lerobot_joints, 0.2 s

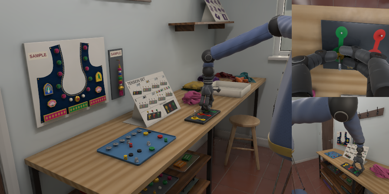R joints 100 64 -124 88 -65 5 22, 725 -637 25, 0 0 -100, -3 100 0, 7, tips 0 -18 159, 15 6 159, -15 16 161. Torso joints 729. Camera 3 915 581, 61 -75 -26, -78 -62 -4
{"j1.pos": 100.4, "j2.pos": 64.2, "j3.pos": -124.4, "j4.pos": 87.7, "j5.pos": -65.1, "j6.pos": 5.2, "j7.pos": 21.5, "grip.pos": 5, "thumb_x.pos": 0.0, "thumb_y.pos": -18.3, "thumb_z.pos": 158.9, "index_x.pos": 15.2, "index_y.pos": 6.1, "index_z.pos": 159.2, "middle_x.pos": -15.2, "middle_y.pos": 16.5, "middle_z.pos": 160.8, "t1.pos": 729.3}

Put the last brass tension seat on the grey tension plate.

{"j1.pos": 100.4, "j2.pos": 64.1, "j3.pos": -124.4, "j4.pos": 87.6, "j5.pos": -65.1, "j6.pos": 5.2, "j7.pos": 21.5, "grip.pos": 4, "thumb_x.pos": 0.0, "thumb_y.pos": -19.3, "thumb_z.pos": 158.8, "index_x.pos": 15.2, "index_y.pos": 5.9, "index_z.pos": 159.6, "middle_x.pos": -15.2, "middle_y.pos": 15.4, "middle_z.pos": 160.8, "t1.pos": 729.3}
